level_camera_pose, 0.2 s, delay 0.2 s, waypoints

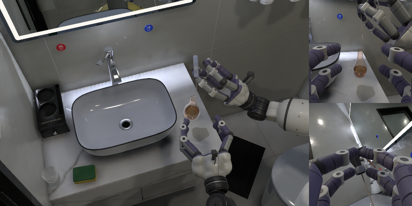R 169 1010 880, -78 -60 17, -7 35 94, 0, tips 29 -15 230, 29 10 229, -29 26 234, -29 -27 234. L 165 1150 702, -12 1 99, 99 0 12, 100, tips 29 63 235, 29 -63 234, -29 -63 235, -29 63 235. Camera 2032, -2 81 58, 100 3 0
R542752470422440517493535594000t500500500i500500500m500500500r500500500 L541787425488501599599500512100t500500500i500500500m500500500r500500500

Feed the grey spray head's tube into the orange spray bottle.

R543753468426435517491534593001t500499500m500483494r500518494 L541787425489500599599501511099i500501500
